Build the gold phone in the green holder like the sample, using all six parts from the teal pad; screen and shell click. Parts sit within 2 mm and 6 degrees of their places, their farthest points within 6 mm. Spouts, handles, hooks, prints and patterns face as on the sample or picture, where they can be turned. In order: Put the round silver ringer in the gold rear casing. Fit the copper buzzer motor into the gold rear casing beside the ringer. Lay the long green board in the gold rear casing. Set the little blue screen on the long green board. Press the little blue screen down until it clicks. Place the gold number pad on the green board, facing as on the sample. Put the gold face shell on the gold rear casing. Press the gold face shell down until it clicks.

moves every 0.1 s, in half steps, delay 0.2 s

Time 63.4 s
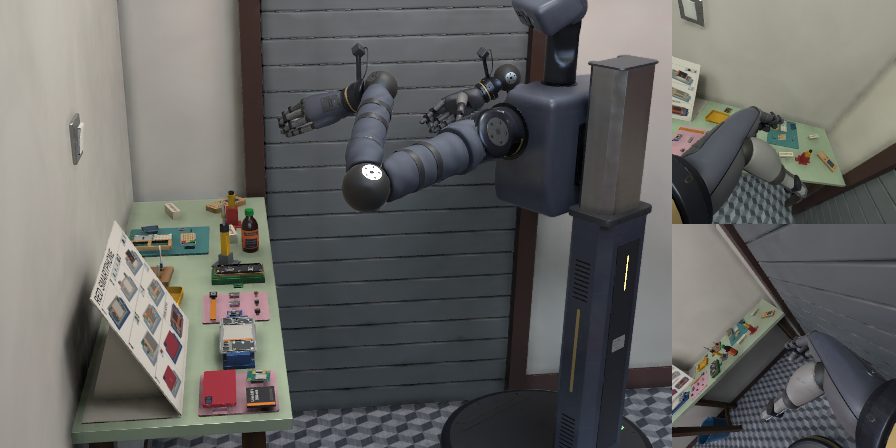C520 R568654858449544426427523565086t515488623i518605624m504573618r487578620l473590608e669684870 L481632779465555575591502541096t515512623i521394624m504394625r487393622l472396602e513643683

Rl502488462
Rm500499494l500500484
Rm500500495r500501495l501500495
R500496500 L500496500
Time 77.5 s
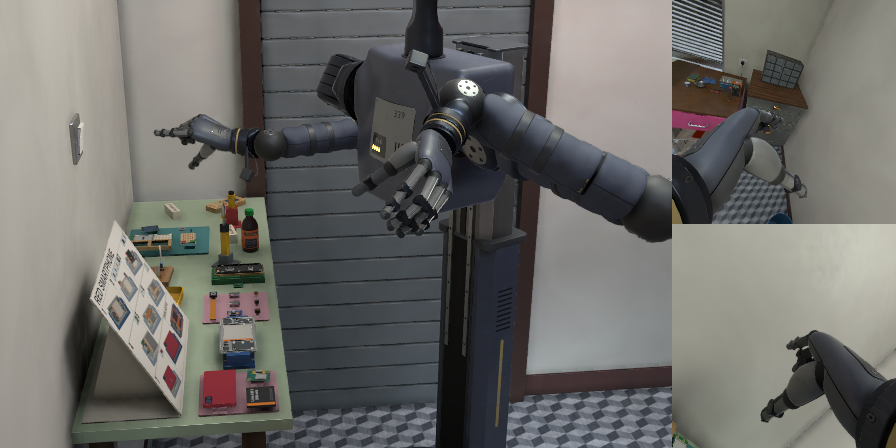C520 R406648772419545538443424469072t515488623i516605624m506543574r490540566l479539560e533640792 L511601541421555473469502595096t515512623i521394624m504394625r487393622l472396602e611611563

R499548540494500474500t500508501i500492501e501480510
R499548544494502472500t500506500i500494500e495472518
R499550546494502472500i500497500e490464523
R497552546494500470500t500508501i500490501m500500499r500500499l500500499e486466521
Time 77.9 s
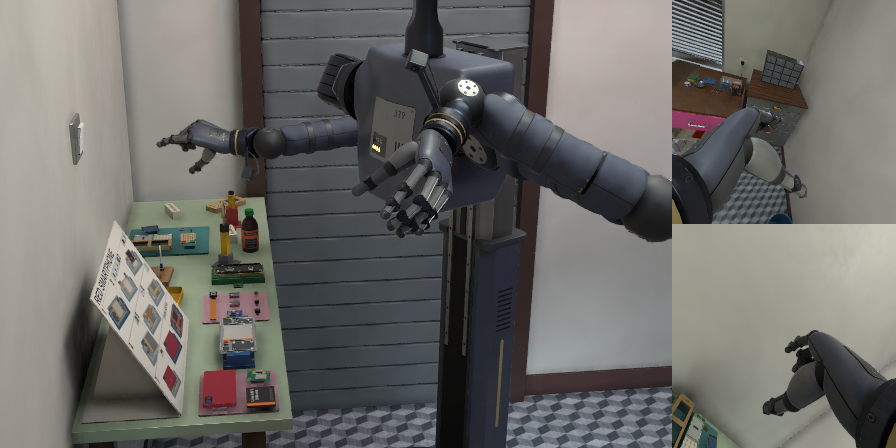C520 R406656777426556536434431472057t515497624i516596625m506543574r490540566l479539560e534638793 L511601541421555473469502595096t515512623i521394624m504394625r487393622l472396602e611611563

R497554546494500470500t500503500i500498500m501500500r500500499l501500500e483478515
R497554546494500470500m500500501r501500500e483490511
R499552544494500472500m500500501r500500501l500500501e481494509
R497550542494502472500e477492512
